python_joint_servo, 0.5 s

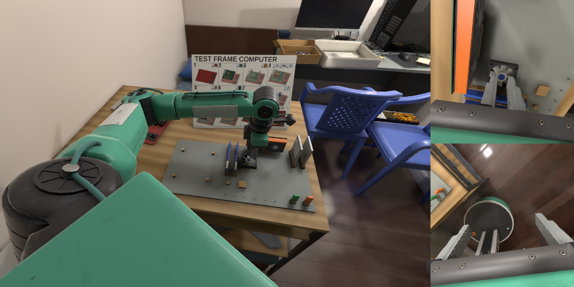R joints 113 56 -91 124 -69 98 -111, 442 -236 283, 0 0 -100, 0 -100 0, 110. L joints 63 47 -67 113 74 -100 5, 528 222 66, 0 1 -100, -83 -56 0, 17. Torso joints 604. Base. Head 40 47. Camera 116 51 574, 52 44 -73, 64 -77 0
right.servo_j([1.975, 0.982, -1.592, 2.166, -1.207, 1.703, -1.935])
right.gripper.move(0.110)
left.servo_j([1.103, 0.821, -1.166, 1.967, 1.295, -1.739, 0.087])
left.gripper.move(0.017)
torso.move(0.604)
base.move(0.000, 0.000, 0.000)
head.move(0.697, 0.822)

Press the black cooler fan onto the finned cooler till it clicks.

left.servo_j([1.097, 0.838, -1.164, 1.980, 1.297, -1.735, 0.076])
left.gripper.move(0.057)
